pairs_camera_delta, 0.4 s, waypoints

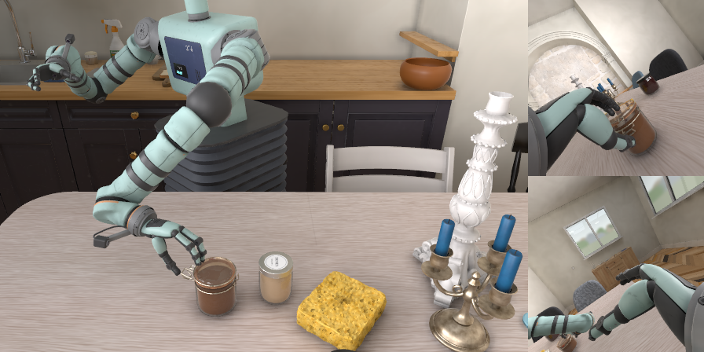R -517 -236 1015, 72 48 -50, -67 30 -69, 81, tips 13 -10 103, 18 89 104, 3 90 105. L -151 173 791, 51 86 4, -77 44 47, 49, tips 13 -8 105, 18 -70 105, 3 -70 105. Camera 606, 0 -89 -47

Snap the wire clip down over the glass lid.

R: position x=+1 y=+0 z=+0 rotation rx=-0.1 ry=+0.0 rz=+0.0 | L: position x=+19 y=-7 z=-10 rotation rx=+8.3 ry=-6.6 rz=+3.4 grip=-1 thumb thumb_x=+0 thumb_y=-1 thumb_z=+0 index index_x=+0 index_y=+0 index_z=+0
